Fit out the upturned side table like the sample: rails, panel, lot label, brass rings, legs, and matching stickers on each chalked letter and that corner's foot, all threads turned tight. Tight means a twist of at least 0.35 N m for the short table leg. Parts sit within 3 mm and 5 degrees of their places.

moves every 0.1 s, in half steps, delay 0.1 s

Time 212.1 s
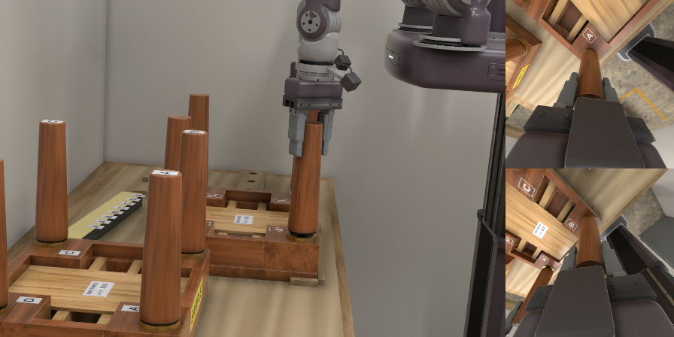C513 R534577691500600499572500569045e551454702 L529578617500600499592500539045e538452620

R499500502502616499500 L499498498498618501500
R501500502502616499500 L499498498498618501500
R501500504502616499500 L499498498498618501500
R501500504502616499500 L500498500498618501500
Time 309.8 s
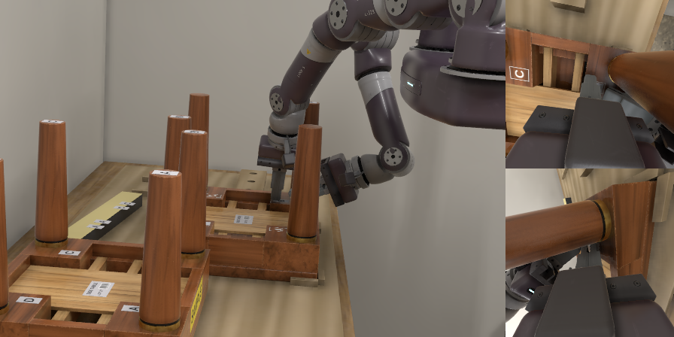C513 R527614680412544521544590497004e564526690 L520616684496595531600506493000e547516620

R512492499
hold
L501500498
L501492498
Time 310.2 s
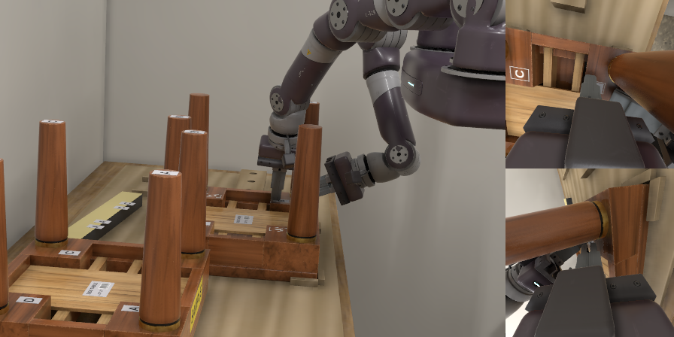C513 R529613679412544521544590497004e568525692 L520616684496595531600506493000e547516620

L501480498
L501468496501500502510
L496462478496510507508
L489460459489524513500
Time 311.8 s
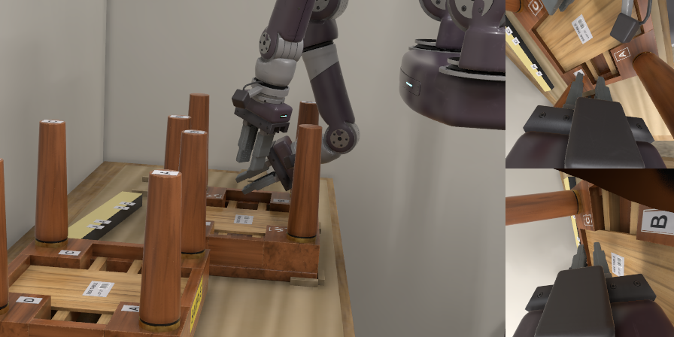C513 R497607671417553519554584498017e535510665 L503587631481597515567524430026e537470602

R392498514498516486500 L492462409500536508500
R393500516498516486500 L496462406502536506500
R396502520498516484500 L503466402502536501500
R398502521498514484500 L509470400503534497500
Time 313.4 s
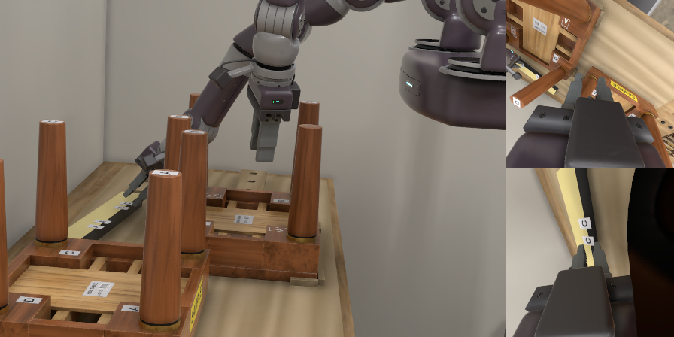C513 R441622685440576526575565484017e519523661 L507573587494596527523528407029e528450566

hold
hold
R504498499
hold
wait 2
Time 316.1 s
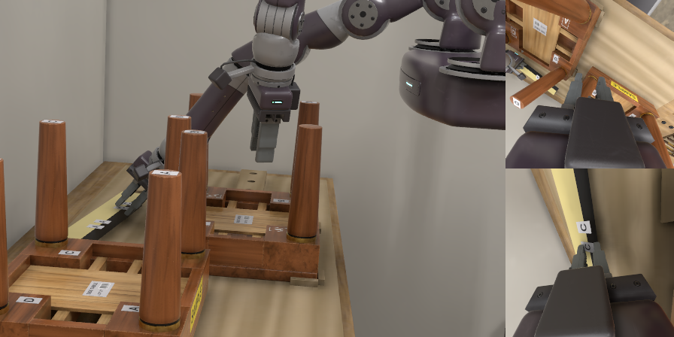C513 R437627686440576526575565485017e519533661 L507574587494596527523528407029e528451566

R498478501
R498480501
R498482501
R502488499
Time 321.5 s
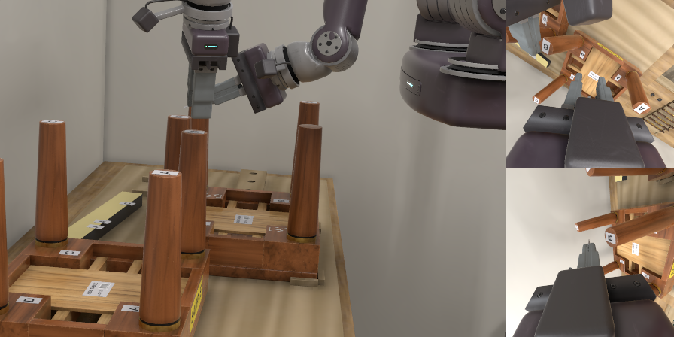C513 R481552584412544518544590496000e551464595 L482551551494596528523528407029e533444543

B500475500
R503498512 B500464501
B500455501
B500447501
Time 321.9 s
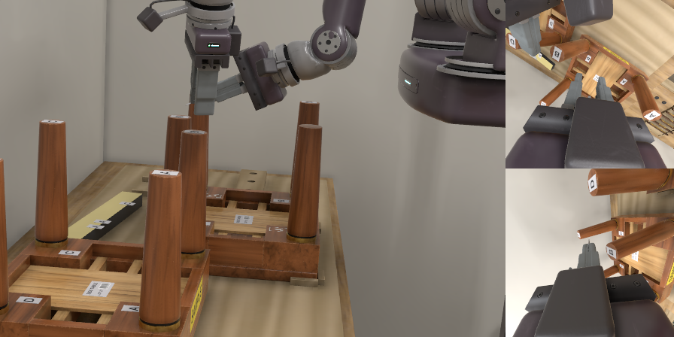C513 R482552595412544518544590497000e551464605 L483551562494596528523528407029e533444552

B499440500
B499435500
B500431501
B500430501
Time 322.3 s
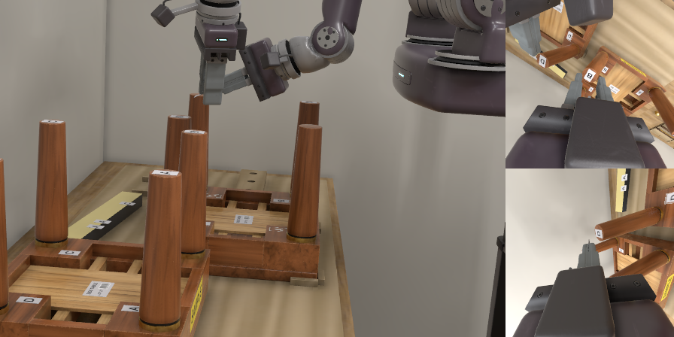C513 R484552620412544518544590497000e553464628 L485551588494596528523528407029e535444576

B500429501
B499430500
B500433500
B500438501
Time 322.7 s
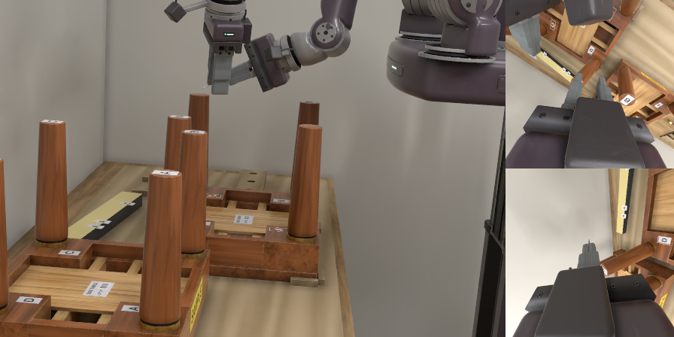C513 R485552650412544518544590496000e555464658 L486551617494596527524528407029e537444605

B500444501
B499452500
B499460500
B500470501
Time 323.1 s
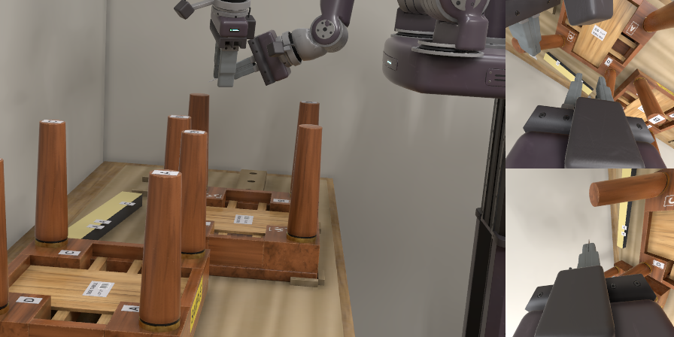C513 R487552673412544518544590496000e556464681 L488551640494596527524528407029e538444629

B500480501
B500490500
hold
hold
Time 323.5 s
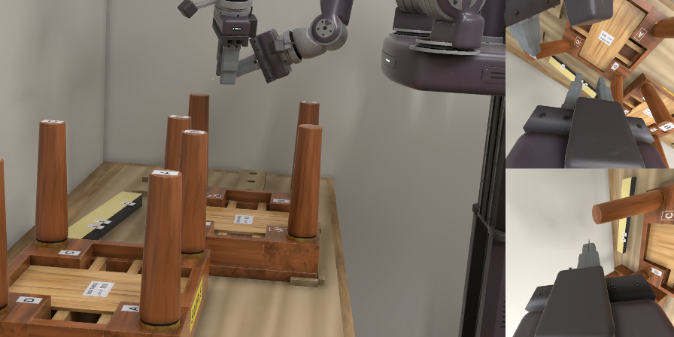C513 R487552680412544517544590496000e557464691 L488551647494596527524528407029e539444638

hold
hold
hold
R504540507500502500500
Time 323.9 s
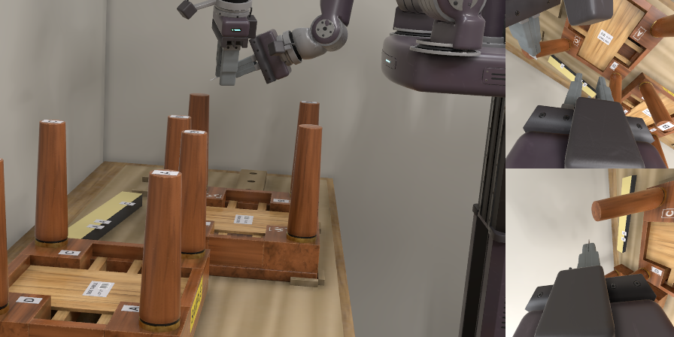C513 R487552678412544518544590497000e557464690 L488551646494596528524528407029e539444638

R507582502 L502504506
R508604498501502498500 L495536520500502500500
R508604498501502498500 L487568539500506500500
R507604502501502498500 L484586550500506500500
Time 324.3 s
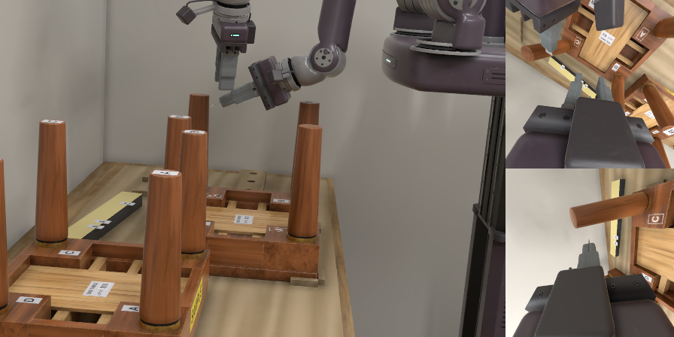C513 R488568678413544520545589497000e554476686 L488556649494596528523528407029e537446639

R508604506 L486586556500506500500
R510604506 L488586555499506502500
R512604505 L489586553499506502500
R512604505498498501500 L489588553499506504500
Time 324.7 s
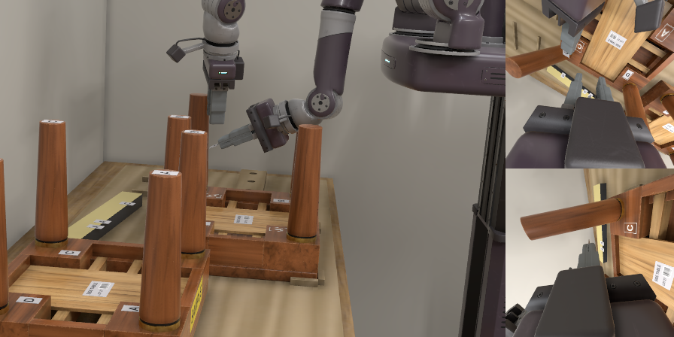C513 R489590679413545521545589497000e551496682 L484574660496596527519528406029e526458644

R510598506496496501500 L487588553501506504500
R504578507 L487588553501506504500
R498554507497496503500 L489588553499504504500
R493532506 L489588551500504506500
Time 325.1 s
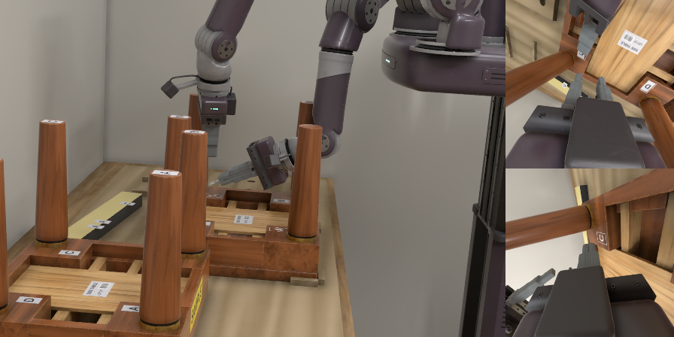C513 R489609680412544519544590496000e552515682 L481593670496596528514528405029e518474651

R493516504 L491588546500504506500
R494506502 L495572535499504504500
R496502501 L497552519499504504500
R498500501 L498530509
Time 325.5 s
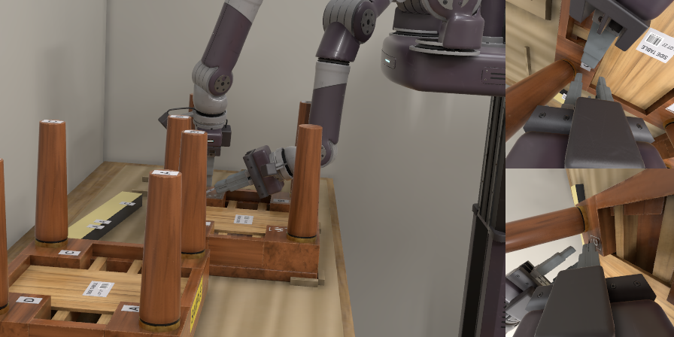C513 R487612680412543518543590496000e551521684 L479609678494596527510527404029e514490658

R500500500 L501516504
L502508501
L502506501
hold
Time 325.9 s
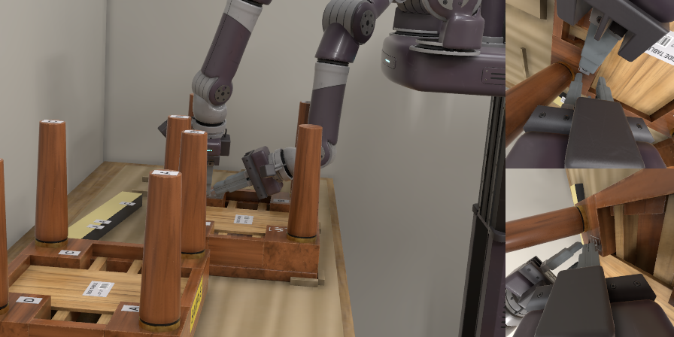C513 R487613680412544518544590496000e551521684 L479613679494596527509528404029e514495658

L502500501
hold
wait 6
R501500504 L503506505
R502504506502500501500 L503512505
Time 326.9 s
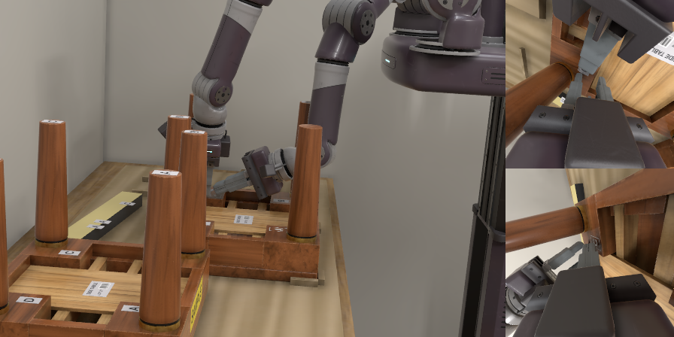C513 R487613680412544518544590496000e551521684 L479614679494596527510528404029e513495658

R502504506 L503514505
R501502504500500500500 L503510503
L502510501
R502500501500500500510 L502512499
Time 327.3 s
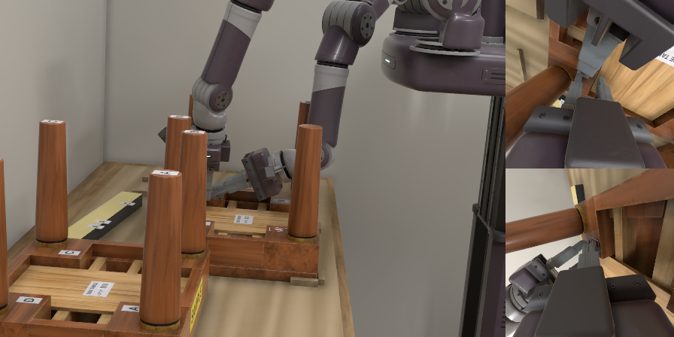C513 R487613681412543518543590497000e551523684 L480617679494596527510528404029e513498659

R502498501500500500507
L504506501
hold
hold
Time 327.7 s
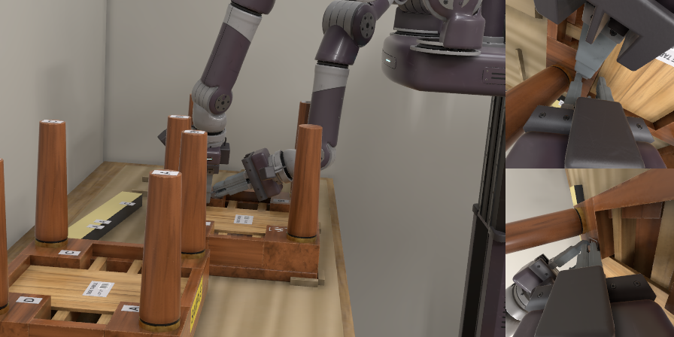C513 R487614681412543518544590497004e551523684 L479618679493596528510528405029e513499659

hold
R502498501 L504506501
R506498500
R511498501
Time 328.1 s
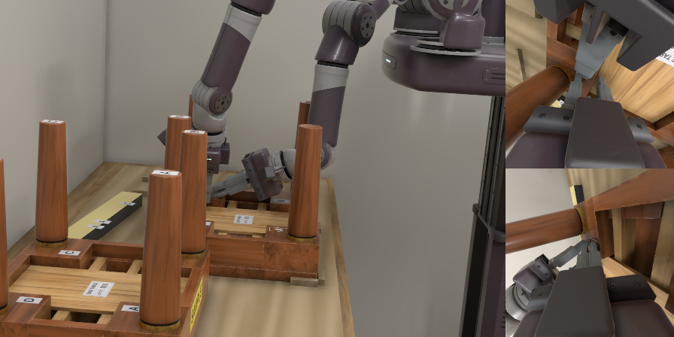C513 R487614681412543518544590497004e551523684 L479618679493596528509528405029e513499659

R517496502 L504508501
R521496501
R523492500 L504510501
R521490501 L502506501
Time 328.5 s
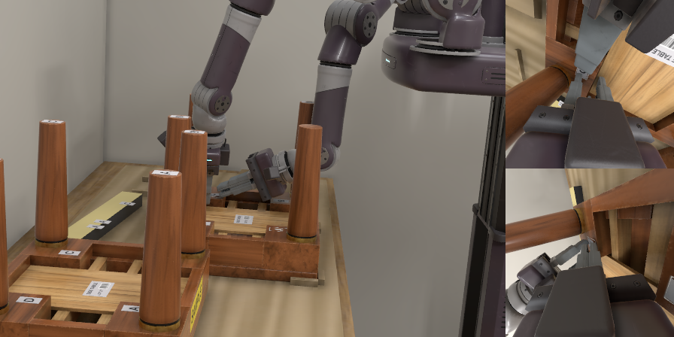C513 R490614681412543518544590497004e552522683 L479618679494596528510528405029e513500659

R515494500
hold
R501498502 L503500503
L503492503
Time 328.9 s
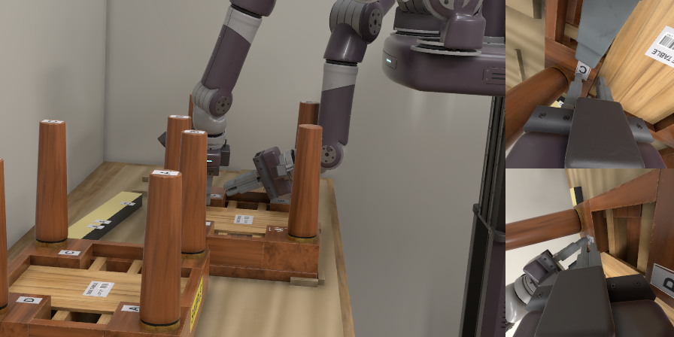C513 R493613680412543518544590497004e553521682 L479618679494596528509528405029e513500658

L502480501
R502496499503498497500 L498470499501496502494
R496488485517484479500 L475464490510474506500
R490480470531468461500 L447462481518452512494
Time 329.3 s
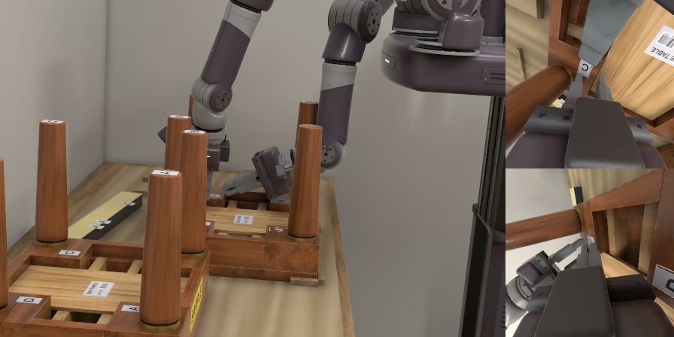C513 R492612680412544518544590498004e553520682 L479615679493596527510528405023e513497659

R489468459538454455500 L422468473521440517500
R493460456537446459495 L411476468522438519497
R501454458534440464500 L410490466522438521500
R509448463532434471500 L412504463522438521500
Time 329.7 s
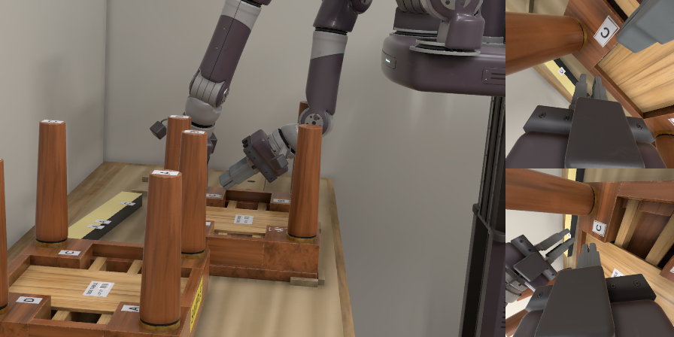C513 R490607672423564507562571534000e548504683 L465609674472590534541543420014e513495652

R518444468529430478500 L417522462522438521500e495560483
R529444476526428483500 L423534458522436521500e497576490
R537446482523426486500e496456516 L431546460520436522500e502588499
R541444489522424488500e495426536 L439548465518438520500
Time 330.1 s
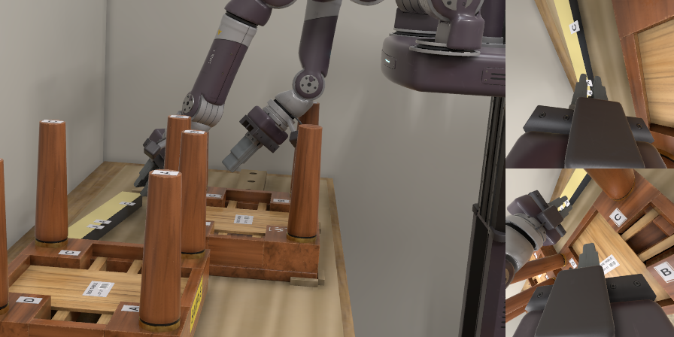C513 R494596666436576488545549575000e546486688 L448614666446579530563561452014e513506648

R547444498520424490500e499428542 L458538474515450517500
R551442503519422495500 L476522486509464512500
R553446506518422497500 L492514494506480507500
R554446510516422498500 L500510500
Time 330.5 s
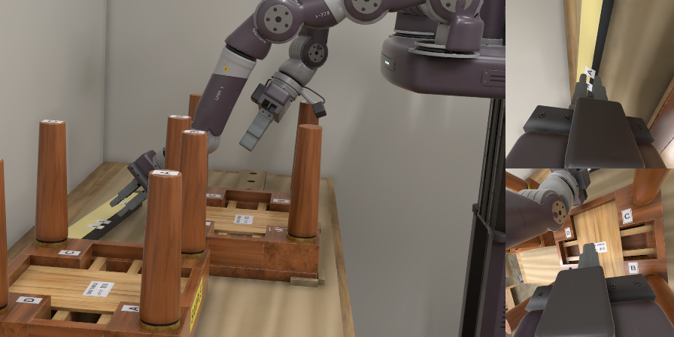C513 R502584664452583470499534594000e546471696 L438622660430570516568572484014e514521649

R555446512516424498500 L502506501
R556446516516424500500 L501504502
R556446516517422502500
R557446518518422504500
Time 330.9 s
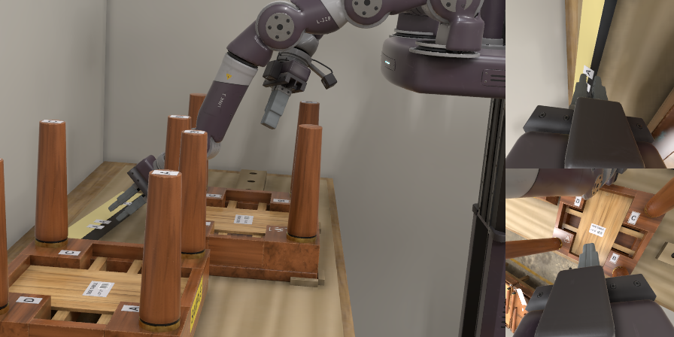C513 R513573667472587459449522583000e549458705 L438624660429569515568573487014e515524650

R559450519520424507500 L502498501
R562452523521424509500
R566458524526426512500
R566466524529430515500
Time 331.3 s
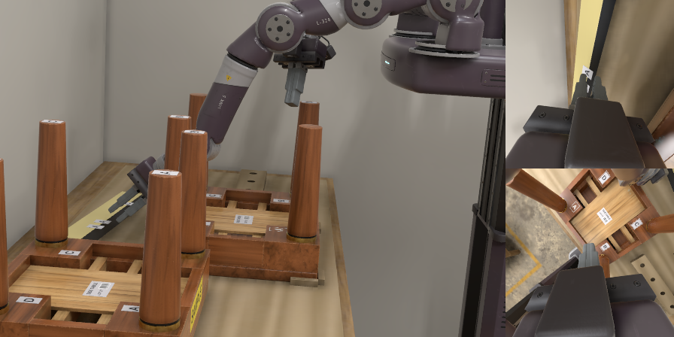C513 R525562671489592462412509546000e554446710 L438624660429569515568573487014e515525650

R555476521525446516500
R543486515518462512500
R527496509510480506500
hold
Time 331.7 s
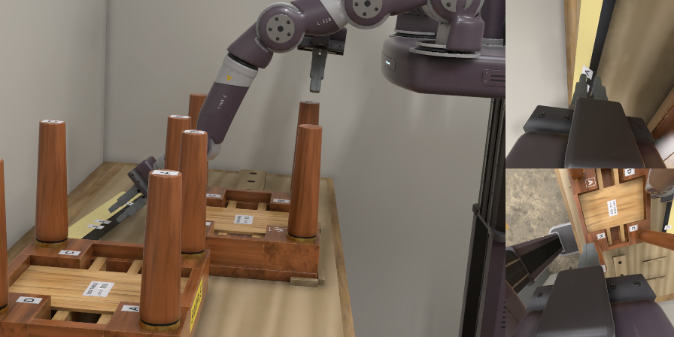C513 R535557675491596475401493509000e563439710 L438624660429569515567573487014e515525650

L501498502
hold
hold
hold
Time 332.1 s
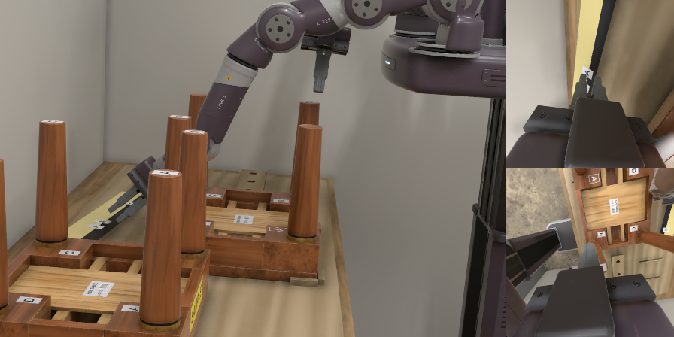C513 R536557675491597476400493506000e564439710 L438624660429569515568573487014e515525650

hold
hold
hold
hold
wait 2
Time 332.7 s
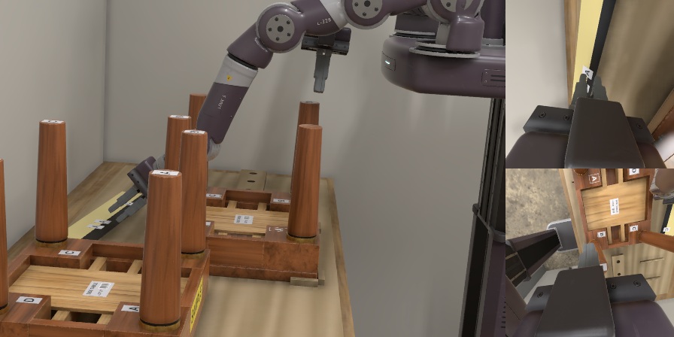C513 R537557675492597476400493506000e564439710 L438624660429569515568573487014e515525650

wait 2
L495506503499500502500
L487516506
L485520506
L487514506
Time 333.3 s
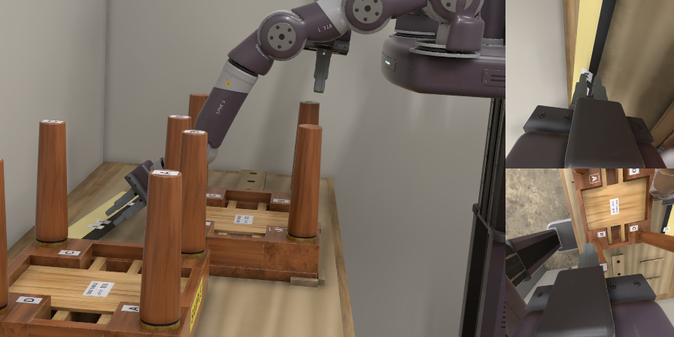C513 R537557675492597476400493506000e564439710 L436627660428568514567573486014e516528650

L491510505
L495504503
L497498503
L497490503
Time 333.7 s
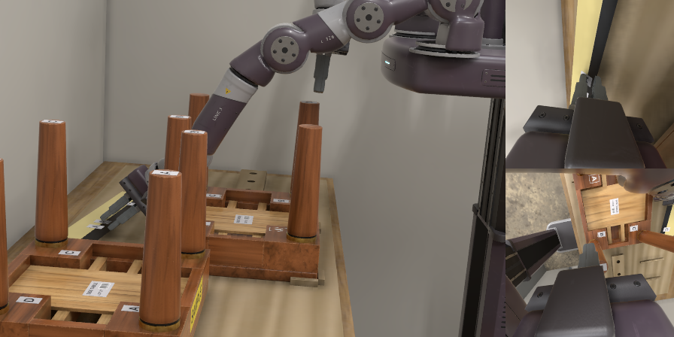C513 R537557675492597476400493506000e564439710 L434629661428568514567573486014e518534650

L497482503
L494476502
L494476502
L499484502
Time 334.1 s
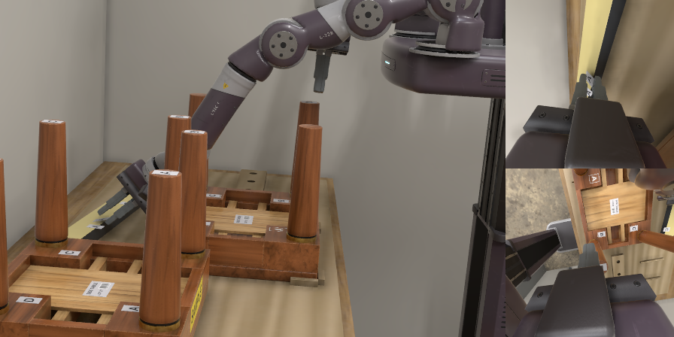C513 R536557675492597476400493506000e564439710 L432626661428568514567573486014e517532650

hold
hold
L502496501500500500486
hold
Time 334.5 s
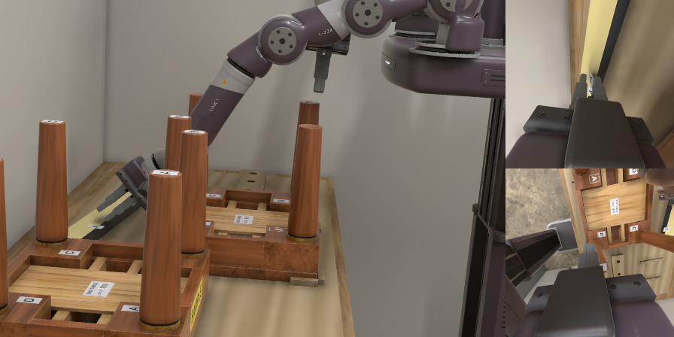C513 R537557675492597476400493506000e564439710 L432624661428568514567573486013e516530651

hold
L502498501
hold
L502494501
L502488501
